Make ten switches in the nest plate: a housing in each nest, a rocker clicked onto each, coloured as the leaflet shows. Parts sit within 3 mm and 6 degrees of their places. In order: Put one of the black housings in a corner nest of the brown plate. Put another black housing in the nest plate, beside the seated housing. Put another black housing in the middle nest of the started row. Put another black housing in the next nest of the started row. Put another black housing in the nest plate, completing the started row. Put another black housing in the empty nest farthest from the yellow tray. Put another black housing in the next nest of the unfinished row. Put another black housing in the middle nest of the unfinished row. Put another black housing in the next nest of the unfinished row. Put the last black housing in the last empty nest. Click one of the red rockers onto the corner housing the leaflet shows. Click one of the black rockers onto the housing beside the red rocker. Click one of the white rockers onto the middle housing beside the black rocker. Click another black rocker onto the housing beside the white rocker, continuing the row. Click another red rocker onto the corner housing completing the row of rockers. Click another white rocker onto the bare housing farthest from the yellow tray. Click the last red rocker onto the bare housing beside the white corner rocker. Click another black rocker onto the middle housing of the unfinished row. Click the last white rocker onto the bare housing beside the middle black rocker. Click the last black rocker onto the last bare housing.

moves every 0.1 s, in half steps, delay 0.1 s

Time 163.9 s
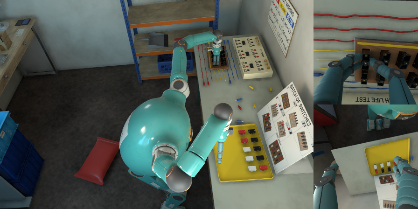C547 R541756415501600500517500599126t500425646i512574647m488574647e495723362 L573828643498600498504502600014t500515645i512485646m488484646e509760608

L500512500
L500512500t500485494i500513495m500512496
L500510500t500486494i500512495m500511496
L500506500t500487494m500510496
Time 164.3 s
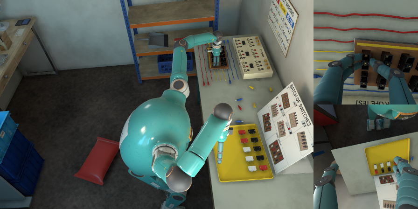C547 R541756415501600500517500599126t500425646i512574647m488574647e495723362 L573830643498600498503502600014t500515645i512485646m488484646e510760608

Lt500487495i500511496
Lt500488495m500509497
Lt500487495
Lt500490496i500508497m500507497
Lt500497499i500503499m500503499
L500500500t500501500i500499500m500499500
Lt500502500i500498500m500498500
Lt500503500i500497500m500497500
Lt500504500i500496500m500496500
Lt500507500i500494500m500494500
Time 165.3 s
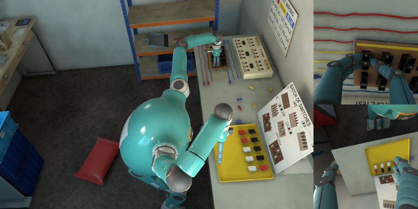C547 R541756415501600500517500599126t500425646i512574647m488574647e495723362 L573831643498600498503502600019t500518645i512483647m488482646e510760608

Lt500505500m500496500
Lt500501500i500498500m500499500
L501496502t500504500i500496500m500496500
L500488500
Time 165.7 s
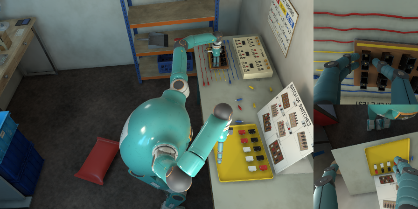C547 R541756415501600500517500599126t500425646i512574647m488574647e495723362 L573831643498600498503502600029t500524645i512478647m488477646e510760608

L501470497
L501452493500502500500e489504501
L503448476500510500500i500499500
L507458452500520500500
